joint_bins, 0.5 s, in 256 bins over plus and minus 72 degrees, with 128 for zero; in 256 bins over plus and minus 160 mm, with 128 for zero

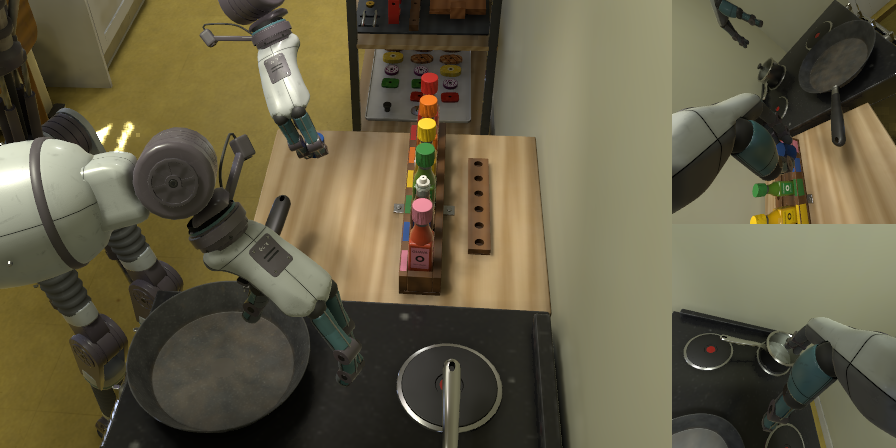R joints 101 49 -84 94 -116 71 -132, 805 -244 325, 0 0 -100, 100 0 0, 119, tips 21 -14 152, 30 130 154, 6 130 155. L joints 103 59 -98 136 50 -65 35, 544 138 242, 23 24 -94, -70 71 1, 22, tips 22 -35 153, 34 -75 155, 8 -80 154. Torso joints 555. Base. Camera 1191 -673 1084, -42 56 -71, 83 55 -5

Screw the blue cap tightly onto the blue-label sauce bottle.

128 128 128 128 128 128 128 255 128 128 128 128 128 128 128 128 128 127 104 130 103 130 74 192 16 128 128 128 128 128 128 128 128 128 128 128 128 128
